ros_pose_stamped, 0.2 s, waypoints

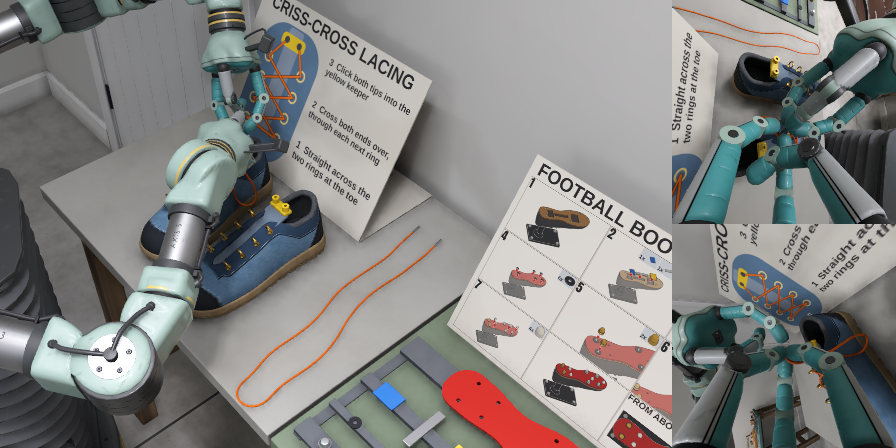R 592 15 188, 35 84 -42, -47 -23 -85, 0, tips 0 -5 145, 8 6 146, -7 5 146. L 601 35 190, -10 -66 -74, -45 -64 63, 21, tips 0 -28 103, 12 -7 146, -12 -7 147. Base. Camera 423 -1027 1000, 22 68 -70, 95 -31 0
right_pose: {position: {x: 0.5922, y: 0.0150, z: 0.1884}, orientation: {x: -0.783, y: 0.308, z: -0.012, w: 0.540}}
right_gripper: {position: 0.0000}
right_thumb: {thumb_x: 0.0000, thumb_y: -0.0049, thumb_z: 0.1447}
right_index: {index_x: 0.0078, index_y: 0.0059, index_z: 0.1458}
right_middle: {middle_x: -0.0065, middle_y: 0.0052, middle_z: 0.1457}
left_pose: {position: {x: 0.6008, y: 0.0351, z: 0.1896}, orientation: {x: 0.904, y: -0.232, z: 0.037, w: 0.358}}
left_gripper: {position: 0.0213}
left_thumb: {thumb_x: 0.0000, thumb_y: -0.0281, thumb_z: 0.1025}
left_index: {index_x: 0.0121, index_y: -0.0069, index_z: 0.1462}
left_middle: {middle_x: -0.0122, middle_y: -0.0066, middle_z: 0.1468}
base: {forward: 0.0000, left: 0.0000, turn_left: 0.000}

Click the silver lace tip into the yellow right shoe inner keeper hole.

right_pose: {position: {x: 0.5922, y: 0.0151, z: 0.1885}, orientation: {x: -0.783, y: 0.308, z: -0.012, w: 0.540}}
right_gripper: {position: 0.0042}
right_thumb: {thumb_x: 0.0000, thumb_y: 0.0096, thumb_z: 0.1357}
right_index: {index_x: -0.0105, index_y: -0.0013, index_z: 0.1349}
right_middle: {middle_x: 0.0101, middle_y: -0.0025, middle_z: 0.1347}
left_gripper: {position: 0.0214}
left_thumb: {thumb_x: 0.0000, thumb_y: -0.0281, thumb_z: 0.1005}
left_index: {index_x: 0.0122, index_y: -0.0071, index_z: 0.1462}
left_middle: {middle_x: -0.0126, middle_y: -0.0066, middle_z: 0.1467}
base: {forward: 0.0000, left: 0.0002, turn_left: 0.000}
